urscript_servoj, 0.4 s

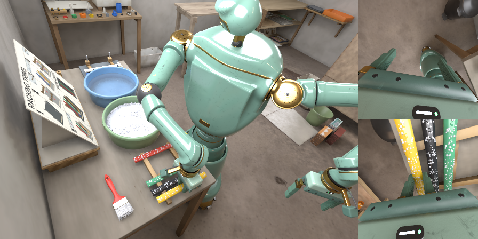R joints 84 -8 -86 68 -143 108 61, 480 108 827, 0 1 -100, -35 -94 -1, 23. L joints 41 120 -47 130 124 -76 59, 300 471 936, 1 0 -100, 34 -94 0, 110. Torso joints 256. Base. Camera 823 216 1520, -63 -33 -70, -59 79 15
servoj([1.4653, -0.1475, -1.4923, 1.1808, -2.4933, 1.8889, 1.0731]) # right
rq_move(202) # right
servoj([0.7234, 2.0901, -0.8168, 2.2613, 2.1633, -1.3189, 1.0233]) # left
rq_move(0) # left
set_torso([0.256])
set_base([0.000, 0.000, 0.0000])

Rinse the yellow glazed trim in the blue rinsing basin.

servoj([1.6130, -0.0410, -1.4501, 1.3633, -2.4175, 2.0256, 1.0728]) # right
rq_move(255) # right
servoj([0.7227, 2.0901, -0.8152, 2.2625, 2.1629, -1.3194, 1.0254]) # left
